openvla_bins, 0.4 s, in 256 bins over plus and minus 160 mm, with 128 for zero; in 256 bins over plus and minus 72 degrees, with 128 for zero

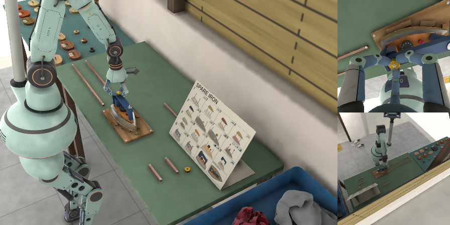R -234 -87 1885, 1 78 63, -35 59 -73, 20, tips 0 -17 132, 19 3 131, -12 13 132. Base. Camera 1246, 0 -78 -63

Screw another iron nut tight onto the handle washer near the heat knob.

128 128 128 128 136 134 9 128 126 130 130 130 131 125 129 131 128 128 128
